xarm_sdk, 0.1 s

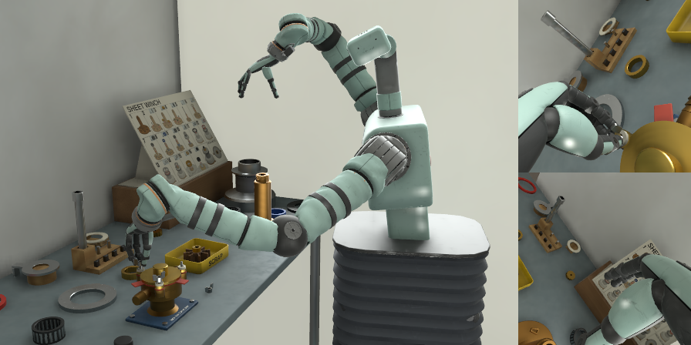R 404 1 442, 0 0 -100, 100 0 0, 81, tips 13 -10 103, 18 89 104, 3 90 105. L 590 453 121, 0 0 -100, -84 54 0, 6, tips 13 -31 105, 17 -49 105, 3 -49 105. Base. Camera 64 1647 667, 20 -95 -26, -98 -20 -1
right.set_servo_cartesian([403.9, 1.1, 441.9, -180.0, 0.0, 90.0])
right.set_gripper_position(850)
right.move_thumb(12.6, -10.3, 103.3)
right.move_index(17.8, 89.0, 104.3)
right.move_middle(3.4, 89.6, 105.3)
left.set_servo_cartesian([590.0, 452.6, 120.8, 180.0, -0.1, -122.4])
left.set_gripper_position(61)
left.move_thumb(13.0, -30.6, 104.5)
left.move_index(17.4, -49.1, 104.9)
left.move_middle(3.2, -49.0, 105.1)
base.move(0.0, 0.0, 0.0)

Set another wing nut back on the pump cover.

right.set_servo_cartesian([404.0, 0.8, 441.9, -180.0, 0.0, 90.0])
left.set_servo_cartesian([590.1, 452.4, 116.8, 180.0, -0.1, -122.3])
left.set_gripper_position(0)
left.move_thumb(14.0, -41.1, 101.1)
left.move_index(16.9, -42.7, 103.1)
left.move_middle(3.8, -45.7, 103.7)
base.move(0.1, 0.1, 0.0)
